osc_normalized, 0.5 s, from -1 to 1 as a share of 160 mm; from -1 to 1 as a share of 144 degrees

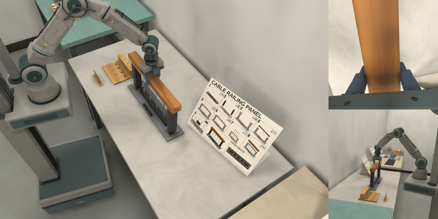R 601 -104 232, 0 -1 -100, 97 23 0, 52. Base. Camera 350 -1079 1220, 19 60 -77, 95 -31 0

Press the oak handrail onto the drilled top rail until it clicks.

[0.000, 0.000, 0.037, 0.001, 0.001, 0.000, 0.28, 0.000, 0.000, 0.000]
